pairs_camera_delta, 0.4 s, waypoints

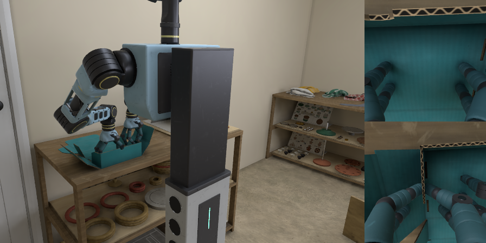R -253 105 1423, -2 96 28, -75 17 -64, 0, tips 19 -8 130, 19 4 130, -19 28 132, -19 -31 130. L -351 165 1347, -3 96 29, -74 17 -65, 96, tips 19 55 131, 19 -57 131, -19 -56 131, -19 56 131. Base. Camera 565, 2 -96 -28

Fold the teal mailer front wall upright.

R: position x=+0 y=+6 z=+3 rotation rx=+0.4 ry=+0.0 rz=+0.3 thumb thumb_x=+0 thumb_y=+26 thumb_z=-16 index index_x=+0 index_y=-38 index_z=-35 middle middle_x=+0 middle_y=+0 middle_z=+0 ring ring_x=+0 ring_y=+0 ring_z=+0 | L: position x=-1 y=-6 z=-4 rotation rx=-0.1 ry=+0.1 rz=-0.2 grip=+2 thumb thumb_x=+0 thumb_y=+2 thumb_z=+1 index index_x=+0 index_y=+0 index_z=+1 middle middle_x=+0 middle_y=-1 middle_z=+1 ring ring_x=+0 ring_y=-1 ring_z=+1 | base forward=+0 left=+0 turn_left=+0.0
